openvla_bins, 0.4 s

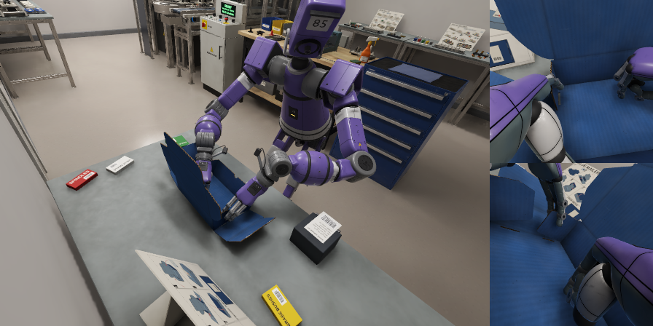R -155 130 962, -9 92 37, 4 38 -92, 0, tips 21 44 80, 17 48 124, 6 43 75, -10 40 66. L -23 135 909, -31 43 85, 63 -58 52, 96, tips 15 36 106, 22 -128 108, 1 -134 106, -13 -131 104. Base. Camera 739, 10 -77 -63

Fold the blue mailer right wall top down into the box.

128 128 128 128 128 128 0 128 128 128 128 124 128 128 128 128 128 128 128 130 128 131 125 128 125 255 128 128 128 128 127 127 131 131 129 128 128 128 128 128 128
